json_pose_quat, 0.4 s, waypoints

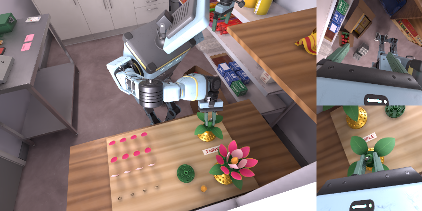R 543 -78 123, 44 -34 -83, -61 -79 0, 23. L 213 362 341, 0 0 -100, 0 -100 0, 110. Base. Camera 737 -523 890, -49 34 -81, 65 76 -7
{"right": {"position": [0.543, -0.078, 0.123], "rotation": [0.093, 0.907, -0.308, 0.272], "gripper": 0.023}, "left": {"position": [0.213, 0.362, 0.341], "rotation": [0.000, 1.000, 0.000, 0.000], "gripper": 0.110}, "base": [0.000, 0.000, 0.000]}

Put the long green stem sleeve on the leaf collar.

{"right": {"position": [0.543, -0.079, 0.122], "rotation": [0.093, 0.907, -0.308, 0.271], "gripper": 0.037}, "base": [0.000, 0.001, 0.001]}
